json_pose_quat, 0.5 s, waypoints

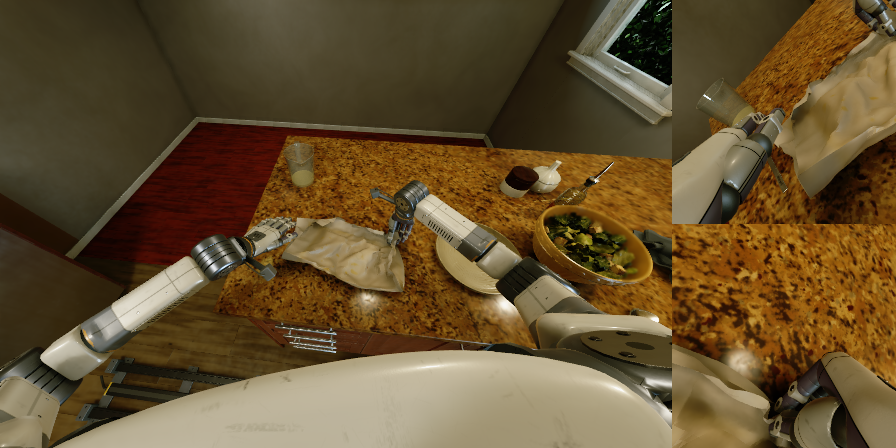R 519 -267 935, -38 27 -88, 73 -49 -47, 0, tips 14 41 126, 20 50 125, 4 48 126, -12 47 122, -28 49 109. L 475 111 1022, 12 -4 -99, -83 54 -13, 29, tips 56 -104 74, 27 -143 96, 4 -153 102, -18 -145 97, -40 -123 85. Base. Head -9 53. Camera 121 -10 1598, 59 -10 -80, -16 -99 0
{"right": {"position": [0.519, -0.267, 0.935], "rotation": [0.215, -0.857, -0.455, 0.110], "gripper": 0.000, "thumb": [0.014, 0.041, 0.126], "index": [0.020, 0.050, 0.125], "middle": [0.004, 0.048, 0.126], "ring": [-0.012, 0.047, 0.122], "little": [-0.028, 0.049, 0.109]}, "left": {"position": [0.475, 0.111, 1.022], "rotation": [0.045, -0.475, 0.878, -0.048], "gripper": 0.029, "thumb": [0.056, -0.104, 0.074], "index": [0.027, -0.143, 0.096], "middle": [0.004, -0.153, 0.102], "ring": [-0.018, -0.145, 0.097], "little": [-0.040, -0.123, 0.085]}, "base": [0.000, 0.000, 0.000], "head": [-0.159, 0.926]}

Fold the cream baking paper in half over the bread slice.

{"right": {"position": [0.518, -0.268, 0.930], "rotation": [0.215, -0.858, -0.453, 0.113], "thumb": [0.016, 0.064, 0.117], "index": [0.020, 0.038, 0.121], "middle": [0.005, 0.042, 0.122], "ring": [-0.012, 0.048, 0.122]}, "left": {"position": [0.414, 0.087, 0.978], "rotation": [0.091, -0.527, 0.834, -0.134], "gripper": 0.030, "thumb": [0.055, -0.104, 0.074], "index": [0.027, -0.144, 0.095], "middle": [0.004, -0.154, 0.102], "ring": [-0.018, -0.144, 0.098], "little": [-0.040, -0.122, 0.086]}, "head": [-0.161, 0.926]}
